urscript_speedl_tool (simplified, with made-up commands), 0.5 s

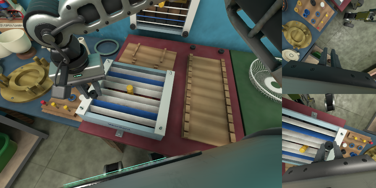R -146 320 208, 1 100 0, -96 1 -28, 26. L -409 165 143, 0 100 0, 23 0 -97, 13. Base. Head -13 57. Camera 442, 0 84 54, 100 0 0

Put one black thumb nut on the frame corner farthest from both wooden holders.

right: speedl(in_tool([0.022, 0.091, 0.025, -0.01, 0.00, -0.30]), a=5)
right: rq_move(255)
left: speedl(in_tool([0.000, 0.000, 0.000, 0.00, 0.00, 0.00]), a=5)
left: rq_move(226)
set_base([0.000, 0.000, 0.000])
set_head([0.00, 0.00])
